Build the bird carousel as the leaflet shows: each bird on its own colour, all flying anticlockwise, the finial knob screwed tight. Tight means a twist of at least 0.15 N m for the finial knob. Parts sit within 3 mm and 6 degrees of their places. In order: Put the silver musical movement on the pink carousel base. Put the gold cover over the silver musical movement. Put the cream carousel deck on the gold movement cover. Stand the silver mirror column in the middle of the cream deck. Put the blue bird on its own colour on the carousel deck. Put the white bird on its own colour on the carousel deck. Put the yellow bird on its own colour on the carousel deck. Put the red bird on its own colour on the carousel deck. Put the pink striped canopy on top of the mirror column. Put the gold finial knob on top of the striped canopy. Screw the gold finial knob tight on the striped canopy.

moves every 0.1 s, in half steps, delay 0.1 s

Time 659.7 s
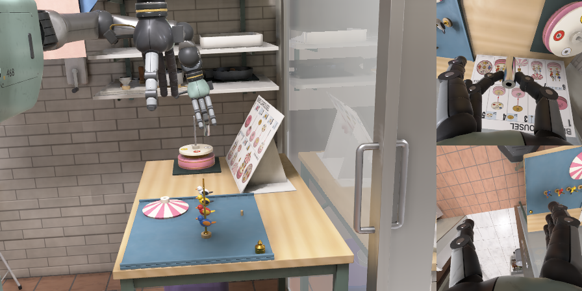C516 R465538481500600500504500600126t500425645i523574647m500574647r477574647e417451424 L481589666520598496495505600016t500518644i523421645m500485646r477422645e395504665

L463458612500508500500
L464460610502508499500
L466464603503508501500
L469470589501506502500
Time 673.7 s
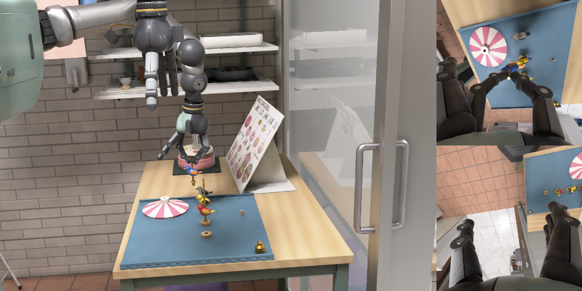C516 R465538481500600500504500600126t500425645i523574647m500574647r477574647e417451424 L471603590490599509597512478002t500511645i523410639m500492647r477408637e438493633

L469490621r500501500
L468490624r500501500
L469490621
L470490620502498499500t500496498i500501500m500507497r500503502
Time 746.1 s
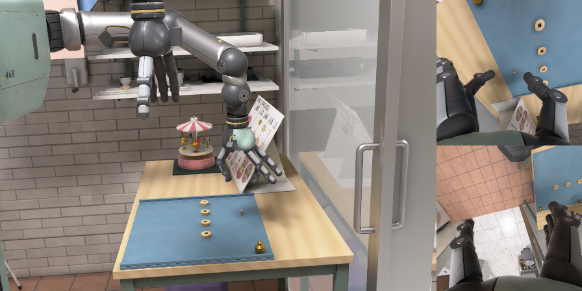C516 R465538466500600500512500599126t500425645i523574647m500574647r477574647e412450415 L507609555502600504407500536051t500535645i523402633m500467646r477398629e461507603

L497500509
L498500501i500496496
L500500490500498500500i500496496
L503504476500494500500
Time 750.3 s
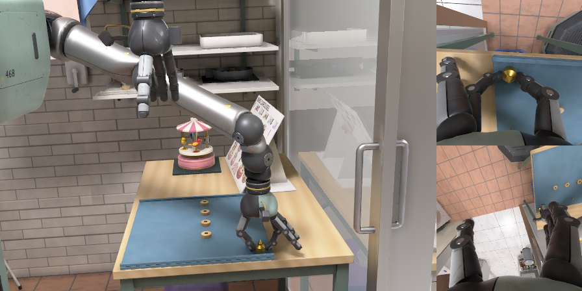C516 R465538467500600500512500599126t500425645i523574647m500574647r477574647e412450415 L516642518500600499400500498018t500519644i523409639m500483645r477407637e453537545

Li500506504m500543472r500507504
L493494505i500505503r500507504
Lr500507504
Li500502501r500507504
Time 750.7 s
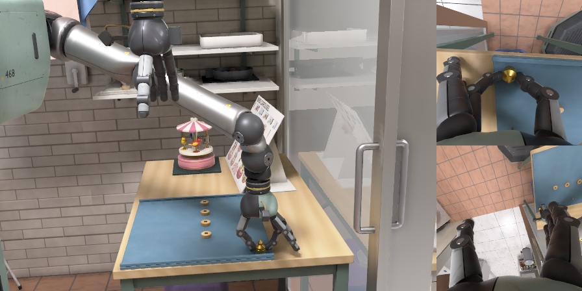C516 R465538467500600500512500599126t500425645i523574647m500574647r477574647e412450415 L516642518500600499400500498018t500519644i523414642m500483645r477415642e453536546

Li500503501r500506503
hold
L492492506i500503501r500503501
L492482506i500504502r500502501
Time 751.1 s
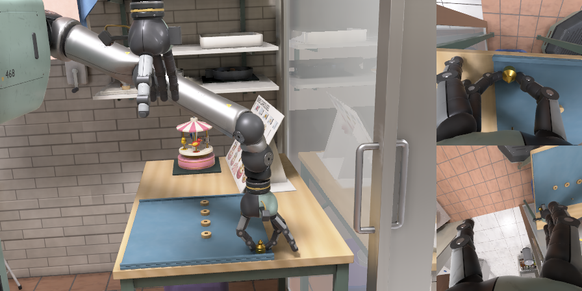C516 R465538467500600500512500599126t500425645i523574647m500574647r477574647e412450415 L516642518500600499400500498018t500519644i523418643m500483645r477421645e454536547

L492468506i500505502
L493454505
L493444512500498500500
L488446525500496500500
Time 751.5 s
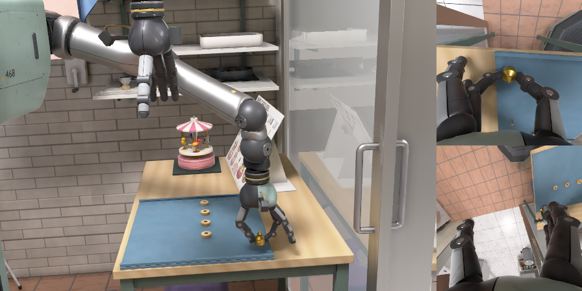C516 R465538468500600500512500599126t500425645i523574647m500574647r477574647e412450415 L516633519501600499400501498018t500519644i523423645m500483645r477422645e460529558

L483452546498492501500
L476456572499486503500
L474456593499480503500
L470462605498478501500
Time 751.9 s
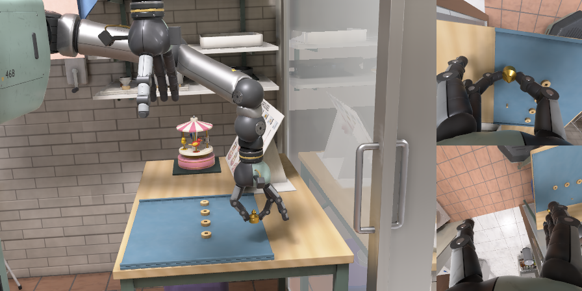C516 R465538467500600500512500599126t500425645i523574647m500574647r477574647e412450415 L512623533500600499401500487018t500519644i523423645m500483645r477422645e463523582

L467466615500476500500e486480621
L466470617501474502500e474478615
L466470617499474503500
L467472615499476503500
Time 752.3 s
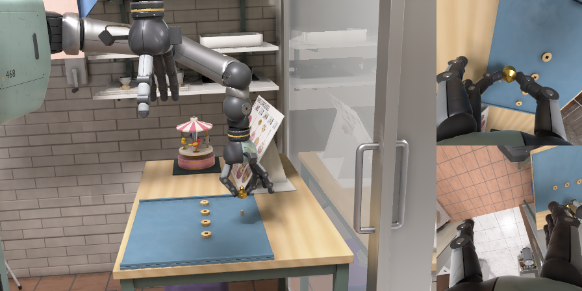C516 R465538468500600500512500599126t500425645i523574647m500574647r477574647e412450415 L505616562500600499406500467018t500519644i523423645m500483645r477422645e458518609

L470472615500476500500
L469472618500474500500
L468472616498474501500e445478583
L467472615499476503500
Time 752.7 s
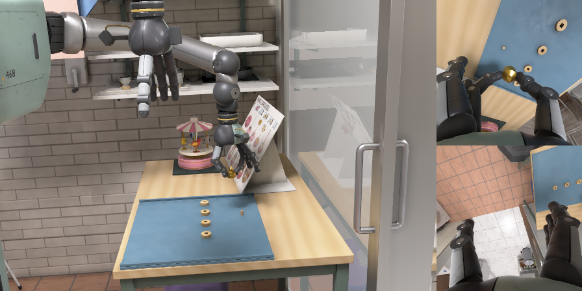C516 R465538468500600500512500599126t500425645i523574647m500574647r477574647e412450415 L499611584501600499413500451018t500519644i523423645m500483645r477422645e446515630

L468470616501476502500
L469470614500474500500
L469472614500476500500
L467472615501476502500
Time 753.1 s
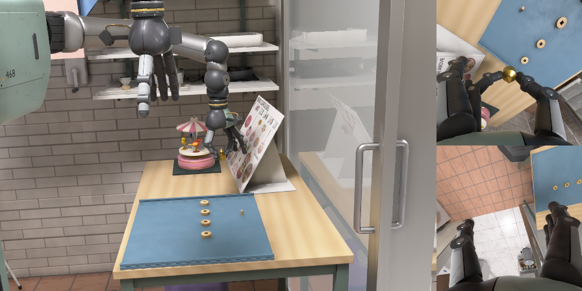C516 R465538468500600500512500599126t500425645i523574647m500574647r477574647e412450415 L493605610501600499423500436018t500519644i523423645m500483645r477422645e431512645

L469470614501476502500
L470470615500474500500
L469472614500474500500
L467472615500474500500
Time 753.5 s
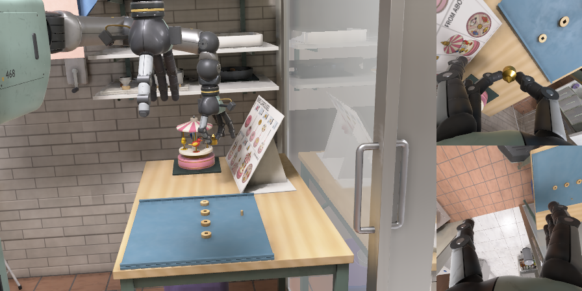C516 R465538468500600500512500599126t500425645i523574647m500574647r477574647e412450415 L487599635500600499437499422018t500519644i523423645m500483645r477422645e418510654

L467470615500476500500
L467470615503476501500
L469470611503476501500e476486511
Re505498504 L469470614500474500500e485480506
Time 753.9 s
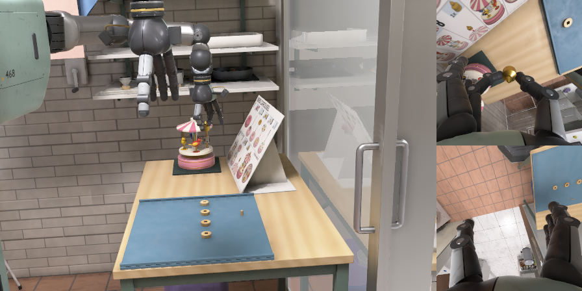C516 R465538468500600500512500599126t500425645i523574647m500574647r477574647e413450415 L480593661500600499453499412018t500519644i523423645m500483645r477422645e409507658

R498500497e503502505 L469472614500474500500e494478502
L467472615503474501500e502482496
L469472611503476501500e516482491
L470476605500478500500e533486487
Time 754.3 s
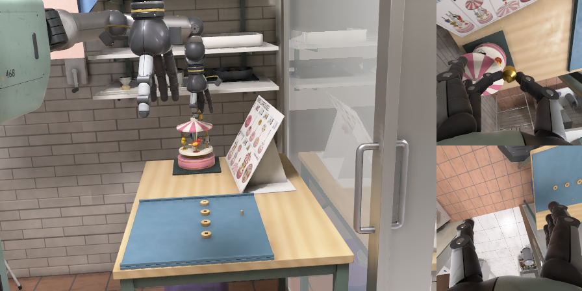C516 R465538468500600500512500599126t500425645i523574647m500574647r477574647e412450415 L473587689500600499472499404018t500519644i523423645m500483645r477422645e408503658

L474482593502480499500e544488480
L477490576503482501500e554496473
L486498553503488501500e557504470
L490504531503494501500
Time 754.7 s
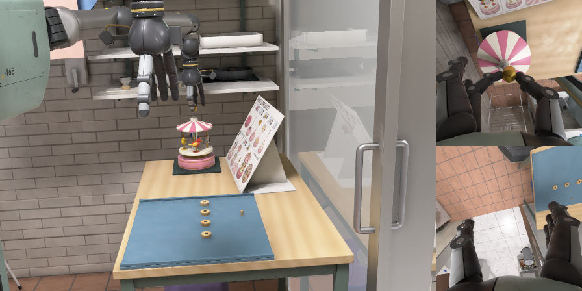C516 R465538468500600500512500599126t500425645i523574647m500574647r477574647e413450415 L470586704500600499483499401018t500519644i523423645m500483645r477422645e418502654

L495510513
L495520503
L496520498
L495510496
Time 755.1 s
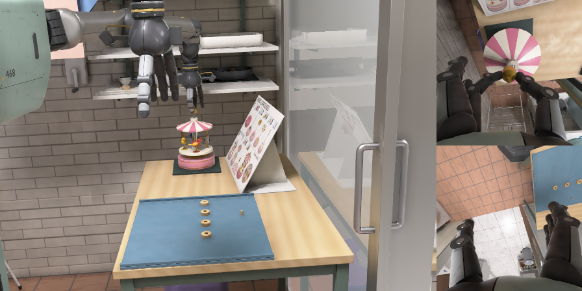C516 R465538468500600500512500599126t500425645i523574647m500574647r477574647e412450415 L470590706500600499484499401018t500519644i523423645m500483645r477422645e421505652

hold
L497496495500498500500
hold
hold
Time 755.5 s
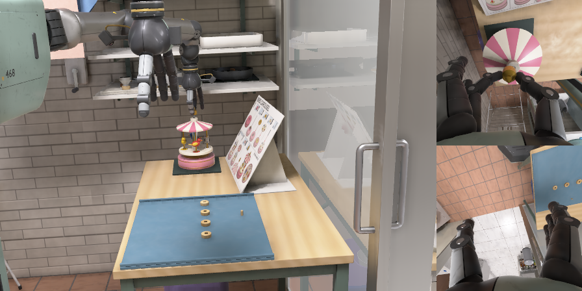C516 R465538468500600500512500599126t500425645i523574647m500574647r477574647e412450415 L470590706500600499485499401018t500519644i523423645m500483645r477422645e422505652

hold
L495498493
L494496492
L496496491
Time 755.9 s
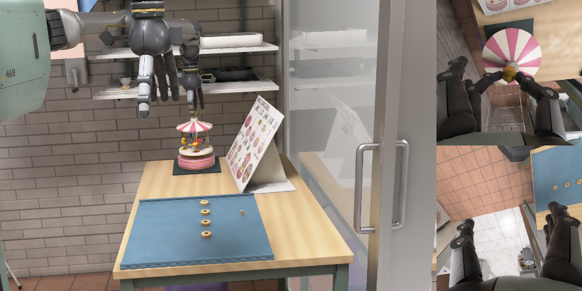C516 R465538468500600500512500599126t500425645i523574647m500574647r477574647e412450415 L470590706500600499485499401018t500519644i523423645m500483645r477422645e420505652

L498496489
L498496489
L497498492
hold
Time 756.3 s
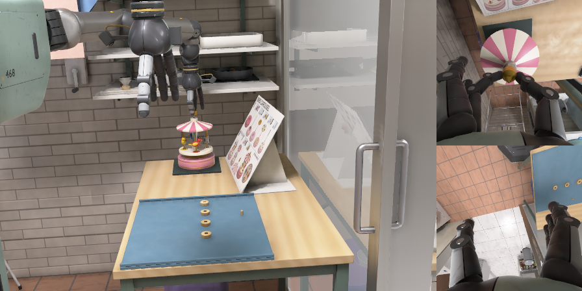C516 R465538468500600500512500599126t500425645i523574647m500574647r477574647e412450415 L470590704500600499485499401018t500519644i523423645m500483645r477422645e419504653

L497500495
L495500496
L495502496
hold
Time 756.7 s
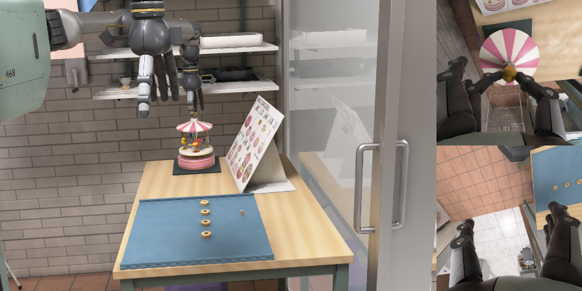C516 R465538468500600500512500599126t500425645i523574647m500574647r477574647e412450415 L470591704500600499485499401018t500519644i523423645m500483645r477422645e419505653

L498500497
L498502497
hold
L496500498
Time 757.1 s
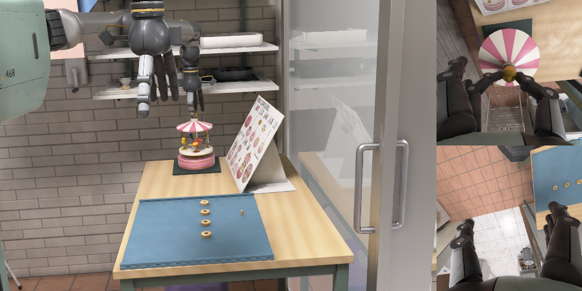C516 R465538468500600500512500599126t500425645i523574647m500574647r477574647e412450415 L470592704500600499485499401018t500519644i523423645m500483645r477422645e419505653

L495500496
hold
L498496497
hold
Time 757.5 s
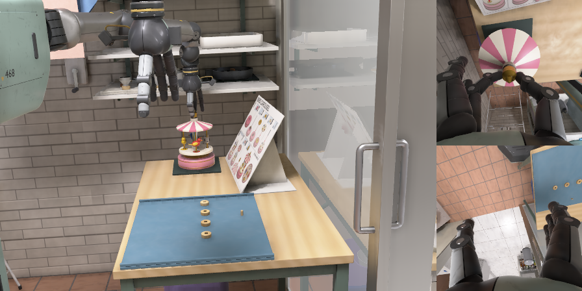C516 R465538468500600500512500599126t500425645i523574647m500574647r477574647e412450415 L470592704500600500485500401018t500519644i523423645m500483645r477422645e419505653

hold
hold
hold
hold
L497498495500502500500
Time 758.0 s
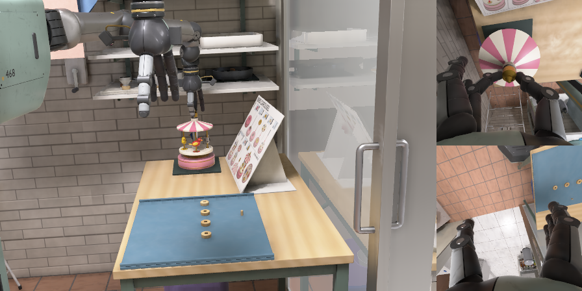C516 R465538468500600500512500599126t500425645i523574647m500574647r477574647e412450415 L470592704500600500485500401018t500519644i523423645m500483645r477422645e419505653

L497498495500520500500
L497498495500542500500
L497500495500564500500
L497500495500578500500
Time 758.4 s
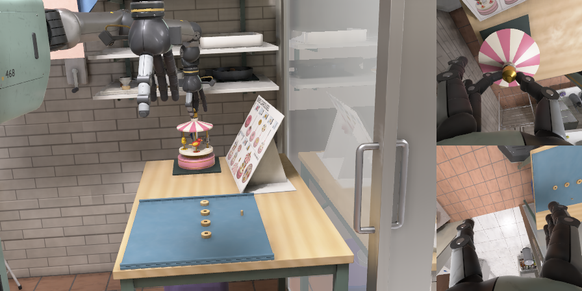C516 R465538468500600500512500599126t500425645i523574647m500574647r477574647e412450415 L470592704500600500457500410018t500519644i523423645m500483645r477422645e418505653

L497500495500586500500
L495500496500588500500
L495500496498588501500
L497500495498588501500
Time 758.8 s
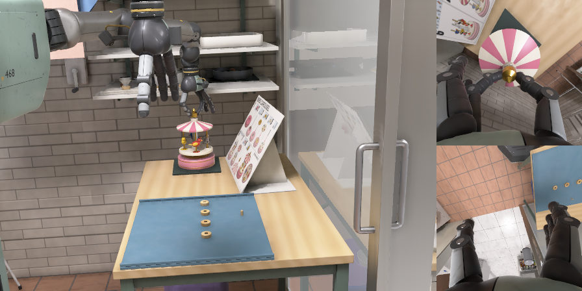C516 R465538468500600500512500599126t500425645i523574647m500574647r477574647e413450415 L470592704500600500411500455018t500519644i523423645m500483645r477422645e418504653

L498500497500588500500
L495500496500588500500
L495500496500588500500
L495500496500590500500
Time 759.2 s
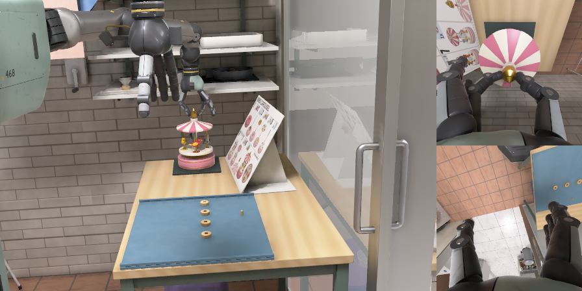C516 R465538468500600500512500599126t500425645i523574647m500574647r477574647e412450415 L470592704500600499402500520018t500519644i523423645m500483645r477422645e418503653

L495500496500588500500
L495500496500588500500
L496500498501588502500
L496502498503590501500
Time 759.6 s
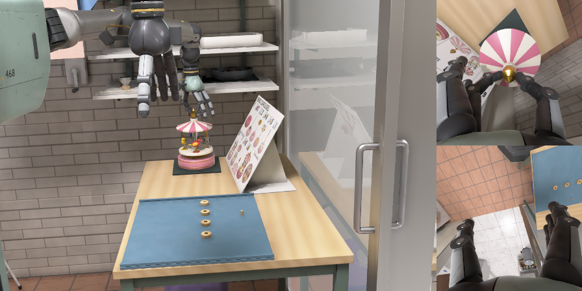C516 R465538468500600500512500599126t500425645i523574647m500574647r477574647e412450415 L470592704500600499442500581018t500519644i523423645m500483645r477422645e419502653

L495502496502588499500
L493502497500568500500
L494502499500546500500
L494504499501532502500
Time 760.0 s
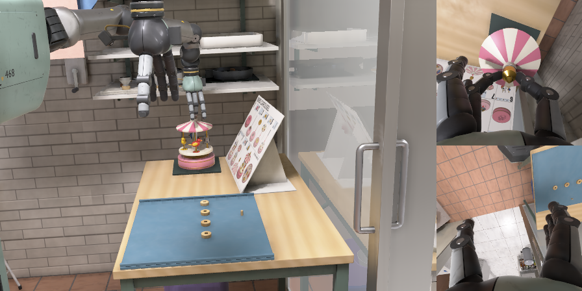C516 R465538468500600500512500599126t500425645i523574647m500574647r477574647e412450415 L470592704500600499481501598018t500519644i523423645m500483645r477422645e418501654

L493502497501528502500
L493502497500530500500
L497498499500488500500
hold
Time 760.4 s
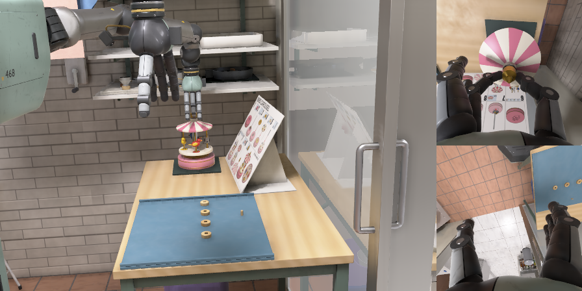C516 R465538468500600500512500599126t500425645i523574647m500574647r477574647e413450415 L470592704500600499488501599018t500519644i523423645m500483645r477422645e418501653

L496498498500490500500
hold
hold
hold
hold
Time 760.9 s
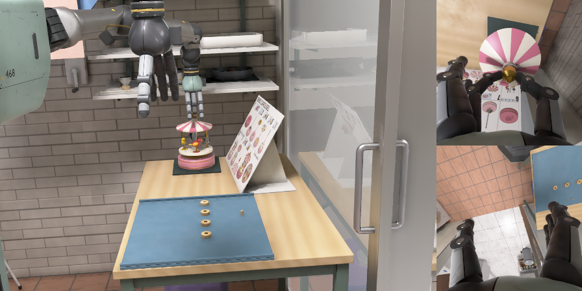C516 R465538468500600500512500599126t500425645i523574647m500574647r477574647e412450415 L470592704500600499487501599018t500519644i523423645m500483645r477422645e418501653

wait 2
L498498497502510499500
L498498497502520499500
L496498498500522500500e511508498
L496498498500522500500
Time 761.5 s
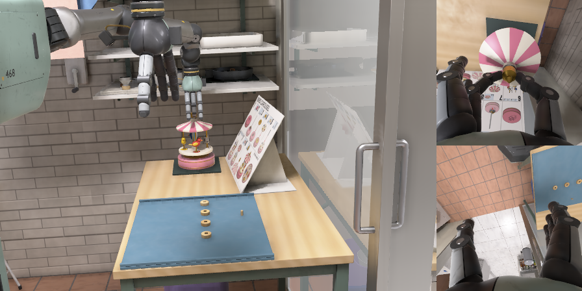C516 R465538468500600500512500599126t500425645i523574647m500574647r477574647e412450415 L470592704500600499497501600018t500519644i523423645m500483645r477422645e418502653

L498498497500518500500
L498498497500514500500e509508499
L496498498502508499500
hold
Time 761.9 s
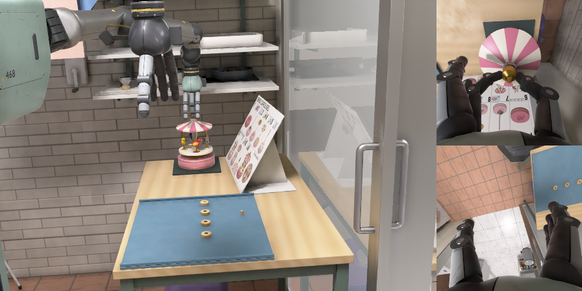C516 R465538468500600500512500599126t500425645i523574647m500574647r477574647e412451415 L470592704500600499509501600018t500519644i523423645m500483645r477422645e418503653

hold
hold
L496498498500510500500
L496498498500520500500
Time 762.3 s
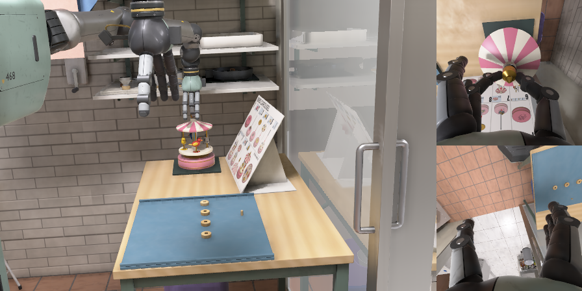C516 R465538468500600500512500599126t500425645i523574647m500574647r477574647e412451416 L470592704500600499510501599018t500519644i523423645m500483645r477422645e418503653

L496498498500524500500e511510498
L498498497502524499500
L496498498502522499500
L496498498500522500500
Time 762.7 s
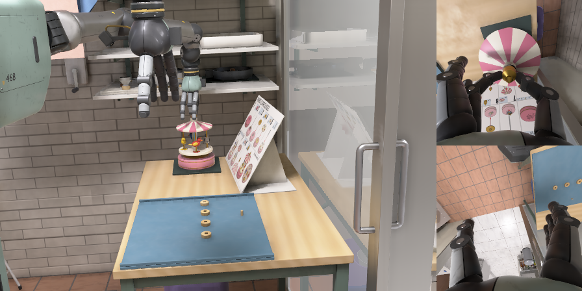C516 R465538468500600500512500599126t500425645i523574647m500574647r477574647e412451416 L470592704500600499529501596018t500519644i523423645m500483645r477422645e418503653

L496498498500516500500
L498498497502510499500
hold
L496498498500502500500
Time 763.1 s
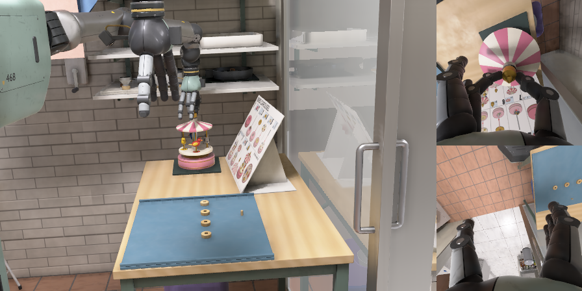C516 R465538468500600500512500599126t500425645i523574647m500574647r477574647e412451416 L470592704500600499538501593018t500519644i523423645m500483645r477422645e418503654

hold
hold
L498498497502510499500
L496498498502520499500e503508498
